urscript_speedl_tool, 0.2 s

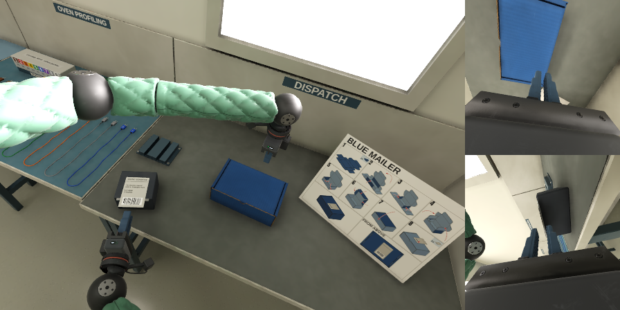R -224 731 361, -5 5 100, 0 100 -5, 17. L 202 616 550, 1 100 2, 40 -2 92, 7. Base. Camera 808, 10 74 66, 99 -13 0

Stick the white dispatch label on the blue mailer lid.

speedl(in_tool([0.001, -0.001, 0.025, 0.00, 0.00, 0.00]), a=5) # right
rq_move(215) # right
speedl(in_tool([0.000, 0.000, 0.000, 0.00, 0.00, 0.00]), a=5) # left
rq_move(235) # left
set_base([0.000, 0.000, 0.00])
